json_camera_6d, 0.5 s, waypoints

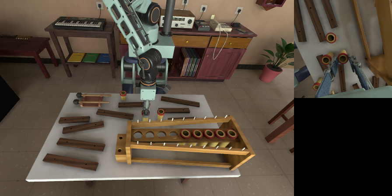R -6 62 696, -6 70 71, 3 71 -70, 39. Base. Camera 1376, 5 -71 -71
{"arm": {"position": [-0.006, 0.062, 0.696], "rotation": [0.998, 0.020, 0.063, 0.030, 0.712, -0.701], "gripper": 0.039}, "base": [0.000, 0.000, 0.000]}

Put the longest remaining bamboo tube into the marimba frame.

{"arm": {"position": [0.010, -0.033, 0.585], "rotation": [0.998, 0.020, 0.063, 0.030, 0.710, -0.703], "gripper": 0.030}, "base": [0.000, 0.000, 0.000]}
